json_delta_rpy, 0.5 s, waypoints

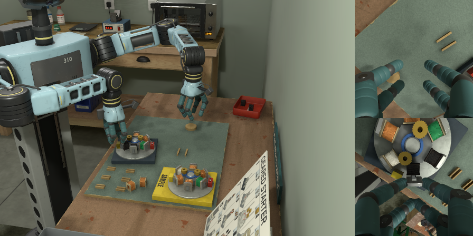R 366 36 92, 0 0 -100, 94 -33 0, 18, tips 19 -16 130, 19 18 131, -19 6 130, -19 -3 131. L 489 304 129, 0 -1 -100, -9 -100 1, 30, tips 18 23 131, 19 -23 131, -19 -23 131, -19 23 131. Base. Camera 1252 -618 733, -60 66 -46, 74 67 -1

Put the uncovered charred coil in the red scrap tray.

{"right": {"position": {"x": 51.0, "y": -101.4, "z": 29.0}, "grip": 0.03, "thumb": {"thumb_x": -0.2, "thumb_y": 29.2, "thumb_z": -17.4}, "index": {"index_x": 0.0, "index_y": -44.2, "index_z": -31.8}, "middle": {"middle_x": 0.0, "middle_y": -39.5, "middle_z": -35.8}, "ring": {"ring_x": 0.0, "ring_y": 40.3, "ring_z": -38.8}}, "left": {"position": {"x": -31.4, "y": -61.5, "z": -4.1}, "rotation": {"roll": -0.1, "pitch": 0.1, "yaw": 17.5}, "middle": {"middle_x": 0.0, "middle_y": -0.2, "middle_z": 0.0}, "ring": {"ring_x": 0.0, "ring_y": 0.2, "ring_z": 0.0}}, "base": {"forward": 0.0, "left": -0.1, "turn_left": 0.0}}
